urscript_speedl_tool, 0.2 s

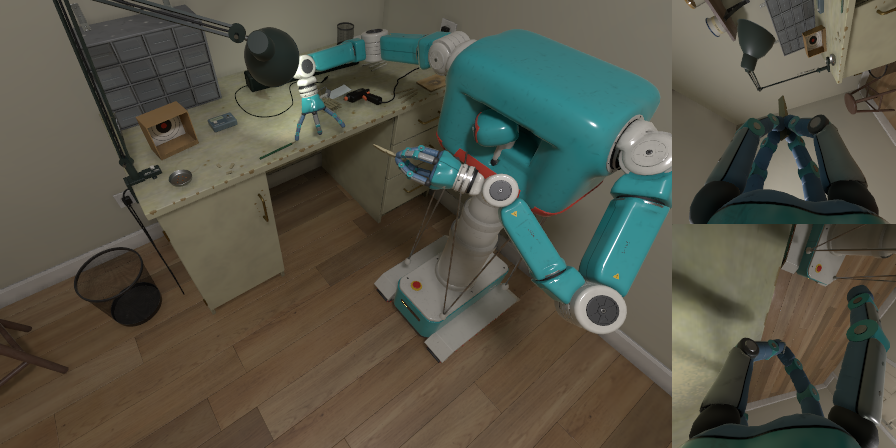R -51 742 1027, 25 90 -34, 9 -38 -92, 0, tips 0 -8 121, 82 0 118, 0 -1 119, -82 0 119. L 148 514 619, -89 -3 45, 17 91 39, 4, tips 0 8 122, 5 0 122, 0 -9 123, -5 0 123. Camera 1540, 0 77 64, 100 -1 0

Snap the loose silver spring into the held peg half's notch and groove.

speedl(in_tool([-0.012, -0.026, -0.014, -0.06, 0.01, -0.27]), a=5) # right
rq_move(255) # right
set_thumb([0.000, 0.000, 0.000]) # right
set_index([-0.005, 0.000, 0.002]) # right
set_middle([0.000, 0.000, 0.000]) # right
set_ring([0.015, 0.000, 0.010]) # right
speedl(in_tool([0.000, 0.000, 0.000, 0.00, 0.00, 0.00]), a=5) # left
rq_move(255) # left
set_thumb([0.000, 0.000, 0.000]) # left
set_index([0.000, 0.000, 0.000]) # left
set_middle([0.000, 0.000, 0.000]) # left
set_ring([0.000, 0.000, 0.000]) # left
